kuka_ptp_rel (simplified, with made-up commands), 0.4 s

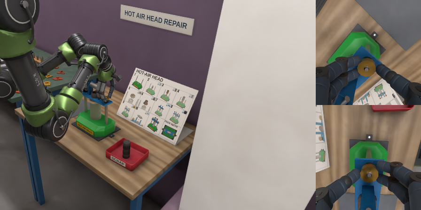R joints -21 9 116 -7 -85 -170, 525 -69 205, 0 1 -100, -99 -15 0, 24, tips 0 -20 146, 12 22 146, -12 19 147. L joints -25 12 111 -35 -99 -131, 525 86 206, 0 0 -100, 79 61 0, 24, tips 0 20 145, 12 -20 146, -12 -20 147. Torso joints 672. Base. Camera -155 -822 706, 73 50 -46, 60 -79 10

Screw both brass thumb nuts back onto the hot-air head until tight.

R: PTP_REL {A1 -4.28, A2 2.09, A3 -2.92, A4 -19.04, A5 -7.07, A6 25.15}
R: GRIP(4.8)
R: SET_thumb({thumb_x 0.0, thumb_y 8.6, thumb_z -3.8})
R: SET_index({index_x 0.0, index_y -10.8, index_z -2.4})
R: SET_middle({middle_x 0.0, middle_y -6.9, middle_z -2.6})
L: PTP_REL {A1 2.84, A2 -3.30, A3 4.41, A4 14.85, A5 10.56, A6 -22.28}
L: GRIP(4.2)
L: SET_thumb({thumb_x 0.0, thumb_y -15.8, thumb_z -7.0})
L: SET_index({index_x 0.0, index_y 12.8, index_z -4.8})
L: SET_middle({middle_x 0.0, middle_y 11.0, middle_z -5.0})
